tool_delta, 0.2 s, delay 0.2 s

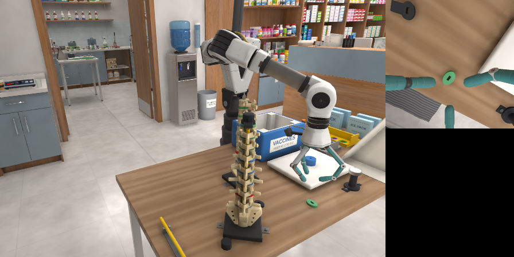R 371 492 734, 1 100 -2, 87 0 49, 48, tips 0 -30 168, 26 15 167, -26 15 167. Base. Camera 566, -1 36 93, 100 3 0

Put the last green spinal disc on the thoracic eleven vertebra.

R488508558500503506501t500500500i500500500m500500500 B500500500
